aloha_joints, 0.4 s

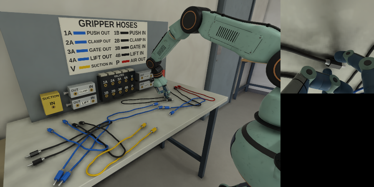R joints 5 55 71 -20 56 127, 561 -127 15, -16 -28 -95, -47 -82 32, 33, tips 0 28 102, 20 11 147, -20 11 147. Torso joints 281. Base. Camera -55 592 413, 72 -59 -37, -64 -77 -1
[0.090, 0.969, 1.231, -0.347, 0.981, 2.224, 0.23, 0.000, 0.028, 0.102, 0.020, 0.011, 0.147, -0.020, 0.011, 0.147, 0.281, 0.000, 0.000, 0.000]

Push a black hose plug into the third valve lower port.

[0.090, 0.980, 1.225, -0.348, 0.977, 2.226, 0.23, 0.000, 0.028, 0.103, 0.020, 0.011, 0.147, -0.020, 0.011, 0.147, 0.281, 0.000, 0.000, 0.000]
